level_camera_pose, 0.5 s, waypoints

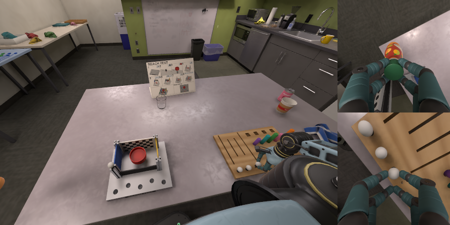R 475 612 243, 0 100 0, 34 0 94, 19, tips 19 -17 130, 19 18 131, -19 5 129, -19 -7 129. L -613 279 110, 0 100 0, 28 0 96, 16, tips 19 16 130, 19 -16 130, -19 -13 130, -19 12 130. Base. Camera 1426, 0 70 71, 100 0 0
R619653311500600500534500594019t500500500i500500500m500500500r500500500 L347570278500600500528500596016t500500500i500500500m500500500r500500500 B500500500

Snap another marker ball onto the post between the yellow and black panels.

R596636320500600500531500595004t500509497i500484494m500489494r500511494 L347569277500600500528500596000t499475487i507536476m508528483r508471483
